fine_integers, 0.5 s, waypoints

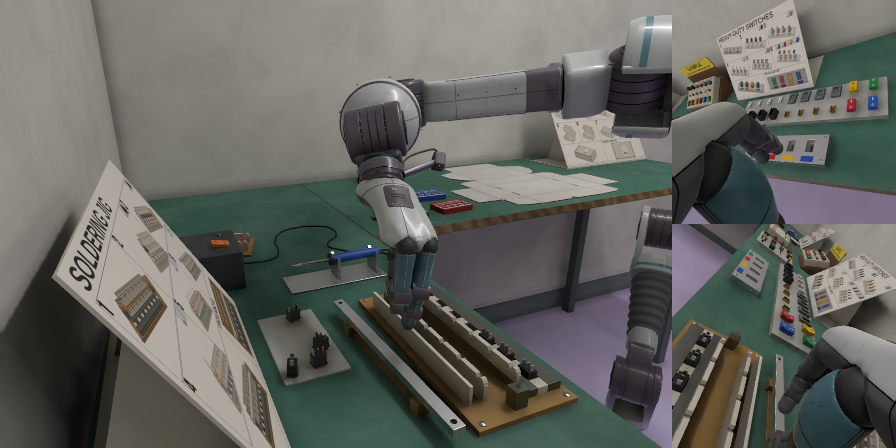R 746 -432 879, 13 1 -99, 76 64 10, 10, tips 21 36 153, 23 79 155, 8 54 91. L 718 -23 1032, 0 0 -100, -100 0 0, 119, tips 22 14 152, 30 -130 154, 6 -130 154. Camera 1232 -228 1174, -80 -50 -32, -52 85 -3
74578,-43236,87913,12857,27378,928,1007,2129,3605,15348,2326,7930,15480,824,5374,9125,71773,-2261,103227,-22218,22208,27,11900,2154,1353,15195,2992,-12968,15357,582,-13018,15446

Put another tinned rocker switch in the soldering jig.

85248,-56198,87013,15507,27307,-1,1021,2139,3614,15353,2310,7932,15480,839,5461,9250,71810,-2250,103332,-22214,22210,14,11900,2154,1353,15195,2992,-12968,15357,582,-13019,15446
